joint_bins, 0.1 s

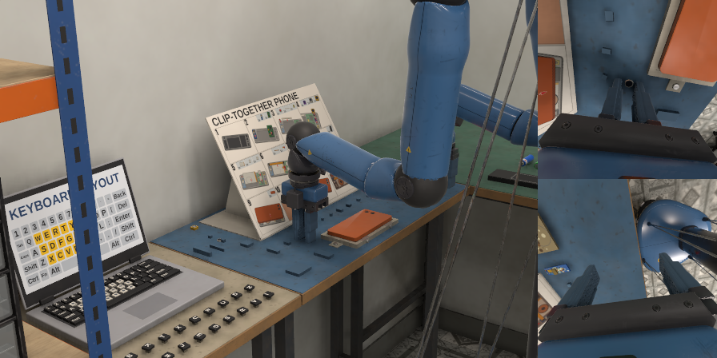R joints 0 -22 129 0 -106 -88, 293 -214 67, 0 0 -100, -100 3 0, 94. L joints -11 -2 102 0 -100 101, 414 149 14, 0 0 -100, -100 0 0, 20. Torso joints 771. Base. Camera -528 1428 706, 60 -73 -33, -78 -62 -3

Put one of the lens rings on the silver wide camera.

128 128 128 128 128 128 255 128 128 128 128 128 128 53 128 128 128 128
